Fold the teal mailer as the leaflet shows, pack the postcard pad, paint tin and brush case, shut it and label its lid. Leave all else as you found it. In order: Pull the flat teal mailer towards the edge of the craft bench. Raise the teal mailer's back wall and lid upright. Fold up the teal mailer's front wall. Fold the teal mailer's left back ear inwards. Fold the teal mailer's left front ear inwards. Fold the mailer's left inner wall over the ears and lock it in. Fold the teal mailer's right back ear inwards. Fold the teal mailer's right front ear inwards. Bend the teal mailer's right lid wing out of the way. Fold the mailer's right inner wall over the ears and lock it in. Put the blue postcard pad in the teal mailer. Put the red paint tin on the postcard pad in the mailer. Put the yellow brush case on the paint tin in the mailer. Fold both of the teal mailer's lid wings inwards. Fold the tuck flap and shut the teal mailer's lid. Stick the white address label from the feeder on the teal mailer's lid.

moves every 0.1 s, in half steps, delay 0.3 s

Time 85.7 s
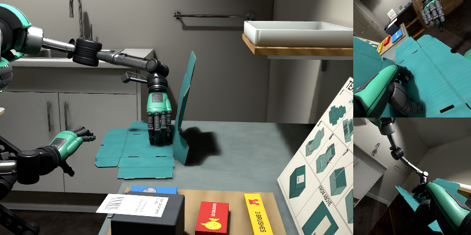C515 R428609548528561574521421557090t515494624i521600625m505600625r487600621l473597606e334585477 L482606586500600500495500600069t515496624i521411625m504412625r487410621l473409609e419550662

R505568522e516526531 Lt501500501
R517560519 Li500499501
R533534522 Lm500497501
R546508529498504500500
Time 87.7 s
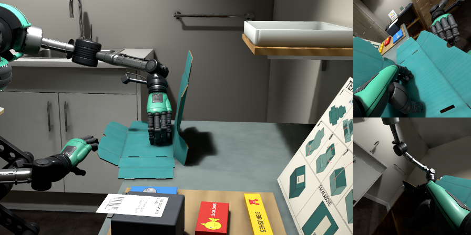C515 R434614563530563572524423559053t515512625i521581626m504581625r487580622l474578609e342591482 L482606586501600499495501600069t515495625i521411625m504411625r487410621l473409609e419551662

R538454506469506514500t500503500i500495500m500496500 Li500502501m499493502
R540460506469508514500t500503500r500497500
R544468509469508516500t500506498i500495499m500497499
R548474509471510516500t501515497i500492498m500495499 Li500503500m500492502
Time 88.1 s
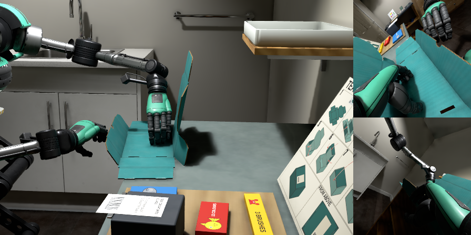C515 R440605564527575560530434568034t515522625i521571626m504571625r487572622l474571609e351585472 L482606586501600499495501600071t515496624i521408625m504412625r487410621l473409609e419550662

R550484509471512516500t499500500i500501500m500500501l498503500
R549492511471514516500m500502501
R547498513473514516500t499493502l497504500 Li500503500m500491502
R543504515475514517500
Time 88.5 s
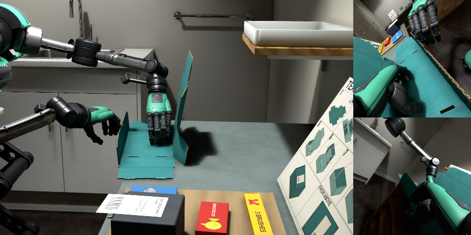C515 R449599565521590538543457579019t516532623i521564624m504567625r487570622l474569609e372579468 L482606586501600499495501600070t515496624i521409625m504412625r487410621l473409609e419551662

R537508512481512515500l496505500
R532514508485510511500l496505500 Lm499490502
R526516505487508509500l496505501
R524518505489508509500r500501500l497504501
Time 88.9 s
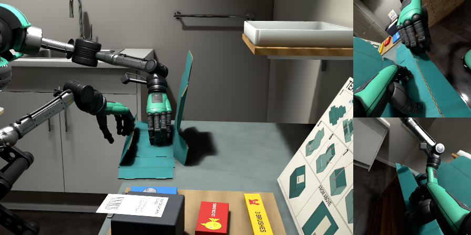C515 R456599567514597521554475580030t515525625i521569625m504570626r487570622l474570609e383581475 L482606586501600499495501600069t515496624i521411625m504412625r487410621l473409609e419551662

R522522505490508507500 Li500501501
R520524505492506508500 Lm500490502
R514522501494504508500r499505501 Lt502503500m500490502
Rr498507502
